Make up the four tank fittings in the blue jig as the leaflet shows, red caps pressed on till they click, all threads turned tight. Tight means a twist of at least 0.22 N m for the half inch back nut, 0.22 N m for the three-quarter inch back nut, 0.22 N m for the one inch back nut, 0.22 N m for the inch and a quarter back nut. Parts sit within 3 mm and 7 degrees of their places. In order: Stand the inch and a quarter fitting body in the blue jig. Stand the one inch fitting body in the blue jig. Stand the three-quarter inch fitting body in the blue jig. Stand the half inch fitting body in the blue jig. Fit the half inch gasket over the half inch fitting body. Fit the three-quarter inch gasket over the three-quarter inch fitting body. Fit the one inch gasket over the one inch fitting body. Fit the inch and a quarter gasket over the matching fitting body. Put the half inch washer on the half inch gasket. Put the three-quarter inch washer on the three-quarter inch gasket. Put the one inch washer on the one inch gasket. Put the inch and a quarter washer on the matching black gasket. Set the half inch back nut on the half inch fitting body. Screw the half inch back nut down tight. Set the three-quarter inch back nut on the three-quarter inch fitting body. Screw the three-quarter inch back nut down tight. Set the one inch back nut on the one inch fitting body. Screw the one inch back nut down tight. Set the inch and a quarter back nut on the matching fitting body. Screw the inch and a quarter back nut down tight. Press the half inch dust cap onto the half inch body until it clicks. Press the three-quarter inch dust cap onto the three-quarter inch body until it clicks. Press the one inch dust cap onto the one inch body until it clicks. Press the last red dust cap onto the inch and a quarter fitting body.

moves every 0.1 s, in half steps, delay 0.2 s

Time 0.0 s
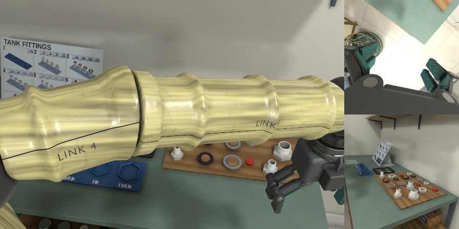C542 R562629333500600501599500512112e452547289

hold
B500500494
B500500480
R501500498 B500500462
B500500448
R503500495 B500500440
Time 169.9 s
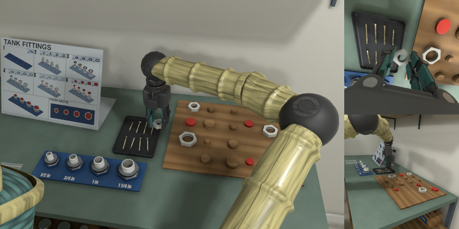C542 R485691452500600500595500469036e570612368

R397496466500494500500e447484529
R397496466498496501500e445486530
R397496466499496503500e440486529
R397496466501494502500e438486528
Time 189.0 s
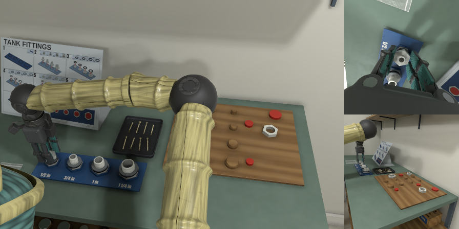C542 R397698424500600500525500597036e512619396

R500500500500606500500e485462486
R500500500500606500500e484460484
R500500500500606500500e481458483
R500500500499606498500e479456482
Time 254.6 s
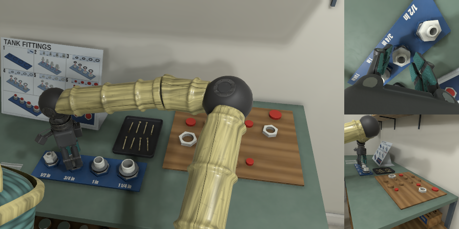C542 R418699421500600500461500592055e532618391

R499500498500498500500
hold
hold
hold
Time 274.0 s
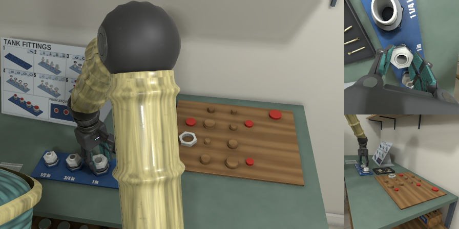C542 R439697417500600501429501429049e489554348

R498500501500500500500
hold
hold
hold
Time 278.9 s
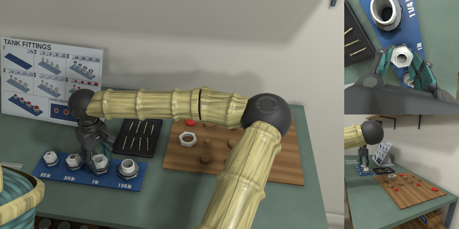C542 R440698417500600500421500438049e554624383

R499500498499604503500
R499500498501606502500e492470490
R497500499500606500500
R497500499500606500500e489468491
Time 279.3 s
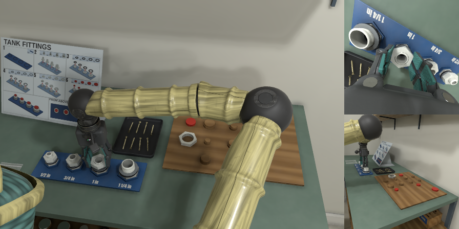C542 R440698417500600500401500510049e552617382

R498500501501606502500
R498500501501608502500e490464489
R498500501501608502500e488466489
R498502501501606502500
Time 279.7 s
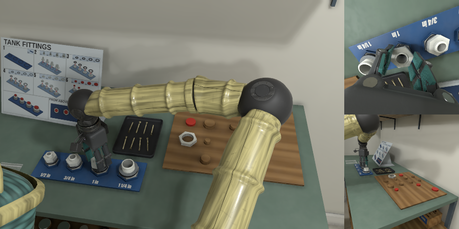C542 R440698417501600500438501578049e550610380

R498502501503606501500e483460487
R498502501502608499500
R498502501500608500500e476456485
R498502501502606499500e475456483
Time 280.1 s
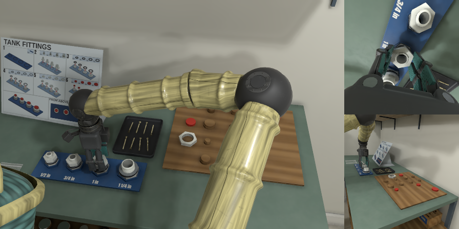C542 R440698416500600500513500599049e546602377

R498502501502606499500
R499502503502608499500e466450480
R499502503502610499500
R499502503500612500500e458446476
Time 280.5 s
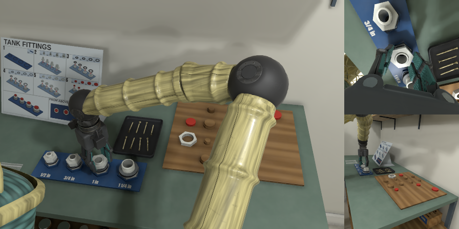C542 R440698416500600499581501559049e541592373

R498502501499612498500e454448476
R500502500501612497500e447446474
R500504500502614499500
R500504500500618500500e432442468
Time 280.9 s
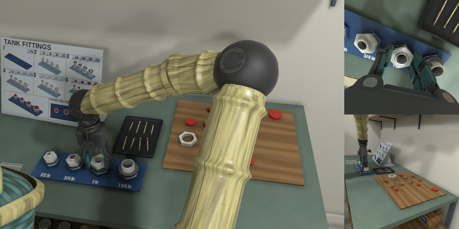C542 R440698417500600500598500480049e532580368

R500504500499618498500e427446466
R500504500499618498500
R502504499499618498500e415450462
R502504499499618498500
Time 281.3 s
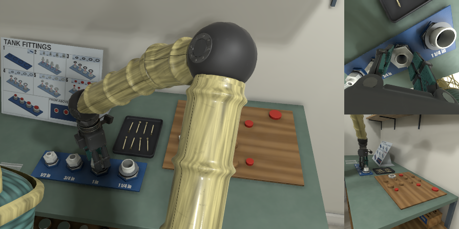C542 R440698417500600500548500412049e518568361

R502506499499618498500e407460462
R502506499499610498500
R502506499499568498500e440482478
R501504497499524498500
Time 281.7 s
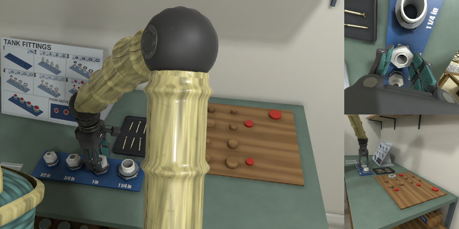C542 R440698417499600500462500407049e500558353

hold
hold
R500500500500500500500
hold
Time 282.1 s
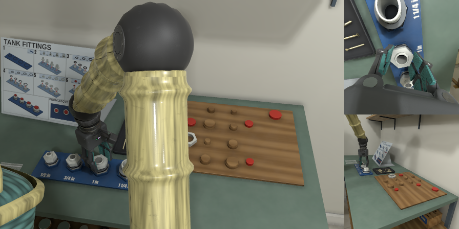C542 R440698417499600500436500424049e493556350

hold
hold
R500500500500500500500
hold
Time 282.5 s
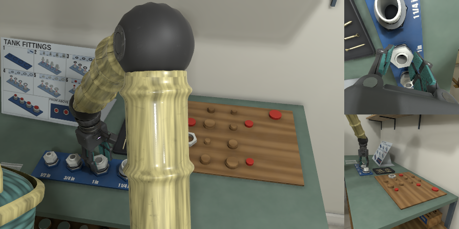C542 R440698417499600500435499424049e493556350

hold
hold
R500500500500500500514
hold
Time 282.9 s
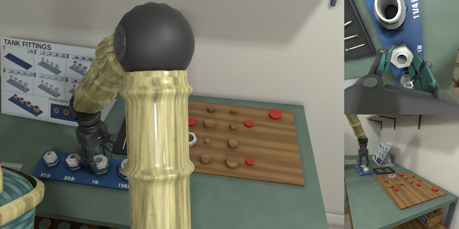C542 R440698417499600500435499424049e493556350

hold
hold
R499500498499488498500
R499502498501446496500e531514517
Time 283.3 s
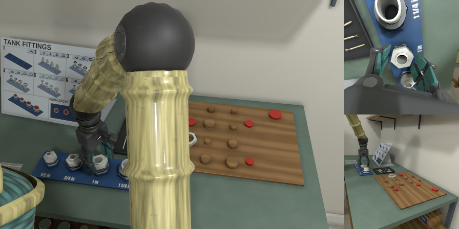C542 R440698417499600500435499424063e493556350

R499504498501408497500
R502504499500392500500e583536539
R502500499498388501500
R500500500498388501500e586548540
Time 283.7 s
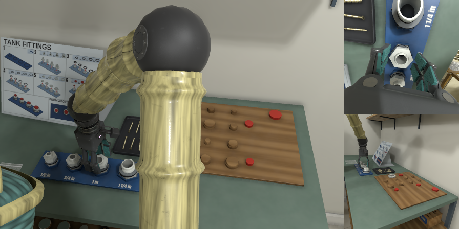C542 R440698417501600500477501403063e500558353

R498500501500390500500e581552538
R501500502500390500500
R500498500500390500500e567554534
R497498499500388500500
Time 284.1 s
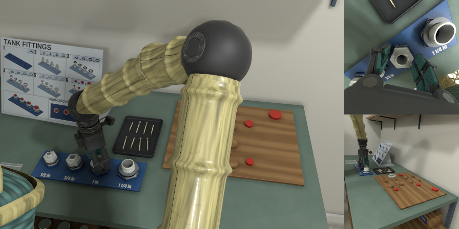C542 R440698417500600500557500418063e518568361

R500500500500388500500e557558531
R500500500500390500500
R500500500498390501500e545558527
R500500500500390500500e541558526
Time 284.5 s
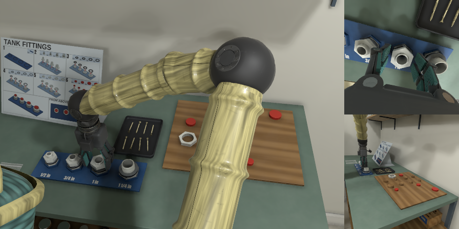C542 R440698417500600500599500488063e531580368

R500502500500390500500e538554523
R500500500500390500500e531550521
R498500501500392500500e527548518
R498500501500394500500e523546517
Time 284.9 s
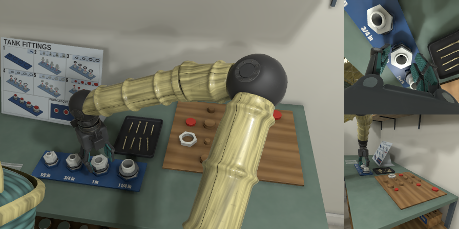C542 R440698417500600500576500565063e541592373

R499500498500396500500e522544516
R500500500500394500500e520542514
R500500500500394500500e517542513
R500500500502394499500e517538511
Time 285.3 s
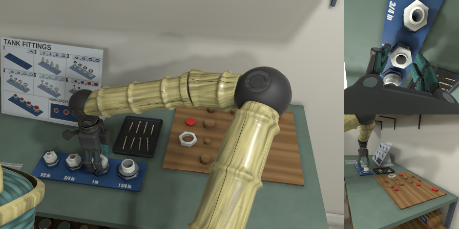C542 R440698417500600500506500600063e546602377

R500500500502394499500e515538512
R497500499500394500500e513538513
R498500501499394498500e510536511
R500500500499394498500
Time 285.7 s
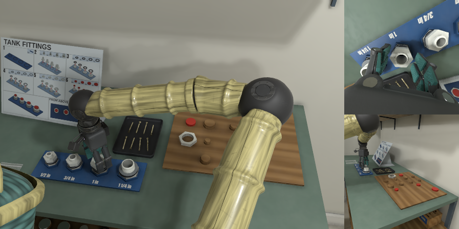C542 R440698417500600500433500574063e550611380

R499500498500396500500e511536509
R500500500500396500500
R500500500500394500500e509532507
R500500500500394500500e509534507
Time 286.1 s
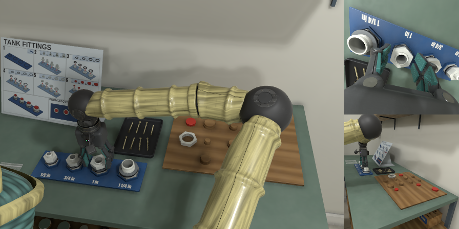C542 R440698417500600500400500504063e552618382

R498500501500394500500
R500500500500410500481e504522505
R497500499500450500500
hold
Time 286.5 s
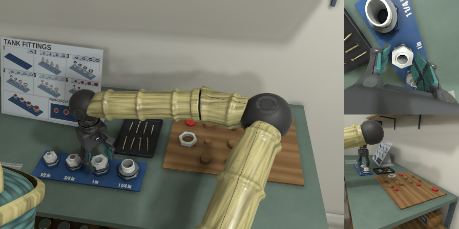C542 R440698417500600500426500432063e554624384

hold
hold
hold
R500498500500544500500e499492498
R500498500500586500500
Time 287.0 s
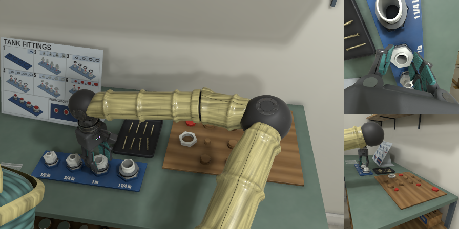C542 R440698417500600500436500423049e554626384

R500498500500602500500e494472494
R500498500500602500500
R500498500500602500500e493470492
R500500500500602500500e493472492
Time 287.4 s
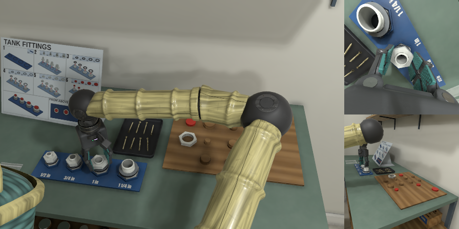C542 R440698417500600500407500464049e553623383

R500500500502602499500e491470493
R498500501500604500500
R498498501500606500500e489466491
R498498501500608500500
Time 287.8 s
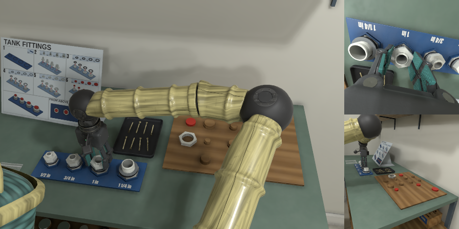C542 R440698417500600500408500539049e552616381

R498500501503608501500e487462487
R498500501503608501500
R498500501502606499500e483460487
R498500501500606500500
